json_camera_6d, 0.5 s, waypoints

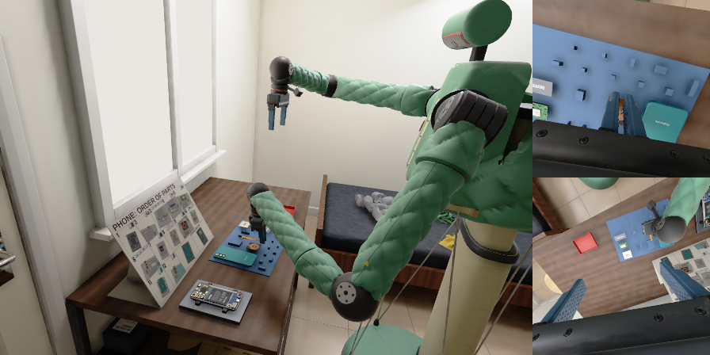R 43 -211 1158, -6 93 36, -41 31 -86, 110. L -13 251 1181, 8 91 40, -31 41 -86, 8. Camera 720, 6 -93 -36
{"right": {"position": [0.043, -0.211, 1.158], "rotation": [0.912, 0.197, -0.361, -0.407, 0.307, -0.860], "gripper": 0.110}, "left": {"position": [-0.013, 0.251, 1.181], "rotation": [0.949, 0.056, -0.310, -0.305, 0.406, -0.861], "gripper": 0.008}}

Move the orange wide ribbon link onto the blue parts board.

{"right": {"position": [0.043, -0.211, 1.157], "rotation": [0.912, 0.198, -0.360, -0.407, 0.306, -0.861], "gripper": 0.110}, "left": {"position": [-0.004, 0.272, 1.233], "rotation": [0.944, 0.064, -0.324, -0.321, 0.406, -0.856], "gripper": 0.000}}
